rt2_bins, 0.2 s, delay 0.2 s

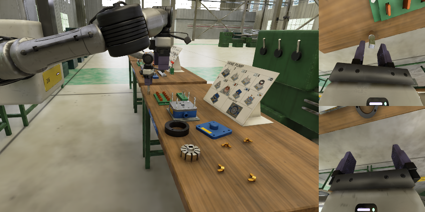R 519 -77 1132, 0 0 -100, 0 -100 0, 94. L 542 507 906, 0 0 -100, -45 -89 0, 34. Camera 374 -852 1256, 17 92 -36, 98 -17 2

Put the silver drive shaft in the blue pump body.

0 128 128 128 128 128 128 0 128 128 124 128 128 128 162
